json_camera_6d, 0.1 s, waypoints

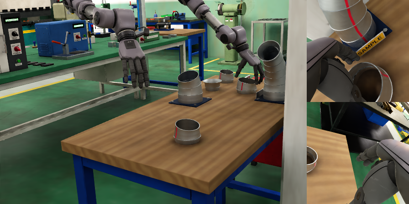R -49 -73 1241, 5 96 28, 30 25 -92, 96, tips 15 -12 123, 26 105 124, 5 106 125, -16 106 122, -40 102 103. L 458 -115 1809, -9 91 40, -79 -31 54, 96, tips 15 10 124, 26 -102 126, 5 -106 125, -16 -105 121, -39 -99 105. Base. Camera 485, -5 -96 -28
{"right": {"position": [-0.049, -0.073, 1.241], "rotation": [0.952, -0.133, 0.276, 0.302, 0.248, -0.921], "gripper": 0.096, "thumb": [0.015, -0.012, 0.123], "index": [0.026, 0.105, 0.124], "middle": [0.005, 0.106, 0.125], "ring": [-0.016, 0.106, 0.122], "little": [-0.040, 0.102, 0.103]}, "left": {"position": [0.458, -0.115, 1.809], "rotation": [-0.613, 0.264, -0.744, -0.785, -0.308, 0.538], "gripper": 0.096, "thumb": [0.015, 0.010, 0.124], "index": [0.026, -0.102, 0.126], "middle": [0.005, -0.106, 0.125], "ring": [-0.016, -0.105, 0.121], "little": [-0.039, -0.099, 0.105]}, "base": [0.000, 0.000, 0.000]}

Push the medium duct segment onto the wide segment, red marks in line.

{"right": {"position": [-0.049, -0.073, 1.241], "rotation": [0.952, -0.133, 0.276, 0.302, 0.247, -0.921], "gripper": 0.096, "thumb": [0.015, -0.012, 0.123], "index": [0.026, 0.105, 0.124], "middle": [0.005, 0.106, 0.125], "ring": [-0.016, 0.106, 0.122], "little": [-0.040, 0.102, 0.103]}, "left": {"position": [0.456, -0.099, 1.816], "rotation": [-0.612, 0.266, -0.744, -0.786, -0.307, 0.537], "gripper": 0.093, "thumb": [0.015, 0.007, 0.125], "index": [0.026, -0.100, 0.126], "middle": [0.005, -0.105, 0.125], "ring": [-0.016, -0.101, 0.121], "little": [-0.039, -0.099, 0.106]}, "base": [0.000, 0.001, 0.000]}
